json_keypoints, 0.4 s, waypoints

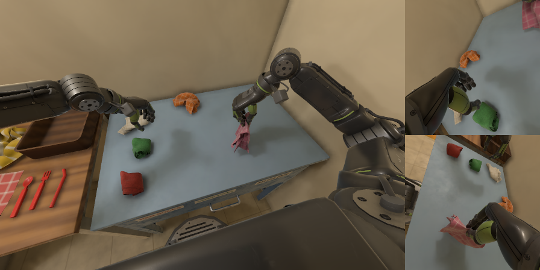R 404 -267 987, -11 -21 -97, 44 86 -24, 0, tips 15 35 125, 22 49 125, 4 49 126, -13 47 122, -28 48 110. L 492 91 988, -1 0 -100, -77 64 1, 33, tips 15 -23 124, 21 -71 125, 4 -71 125, -12 -71 121, -28 -74 109. Base. Head -15 52. Camera 95 -20 1374, 59 -16 -79, -26 -97 0
{"right": {"points": [417.5, -241.3, 1103.1, 399.4, -275.3, 989.0, 408.2, -258.0, 984.2], "thumb": [15.1, 35.1, 124.7], "index": [21.7, 49.2, 125.3], "middle": [4.4, 49.2, 125.8], "ring": [-12.8, 47.1, 121.8], "little": [-28.0, 48.4, 109.6]}, "left": {"points": [492.3, 90.6, 1107.8, 471.3, 108.2, 987.9, 512.1, 73.9, 987.6], "thumb": [15.1, -22.7, 124.2], "index": [21.1, -71.2, 125.4], "middle": [4.5, -70.8, 124.9], "ring": [-12.4, -71.4, 121.3], "little": [-27.7, -73.6, 109.3]}, "base": [0.0, 0.0, 0.000], "head": [-0.263, 0.909]}

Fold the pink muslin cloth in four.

{"right": {"points": [439.4, -287.7, 1100.7, 417.8, -316.9, 985.9, 429.2, -301.0, 981.4], "thumb": [21.2, 80.1, 98.3], "index": [17.5, 23.7, 111.1], "middle": [4.9, 35.8, 118.1], "ring": [-12.7, 47.6, 121.7], "little": [-27.9, 48.4, 109.6]}, "left": {"points": [492.2, 90.7, 1107.8, 471.2, 108.2, 988.0, 512.0, 74.0, 987.6], "thumb": [15.0, -22.0, 124.3], "index": [21.1, -71.5, 125.6], "middle": [4.4, -70.8, 124.9], "little": [-27.1, -74.0, 109.2]}, "base": [0.0, 0.1, 0.000], "head": [-0.265, 0.909]}
